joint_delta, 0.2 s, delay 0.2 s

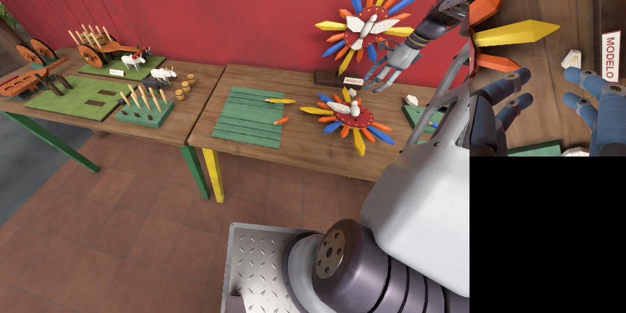R joints 28 51 57 11 70 -17, 974 -307 934, 12 14 -98, 96 -26 8, 40, tips 19 -28 146, 18 28 147, -18 28 146, -18 -28 146. Torso joints 339. Base. Camera 306 197 1299, 56 6 -83, 10 -100 0

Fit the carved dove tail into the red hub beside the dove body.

R490595333512562683501t500499500i500501500m500500500r500500500 B500500500
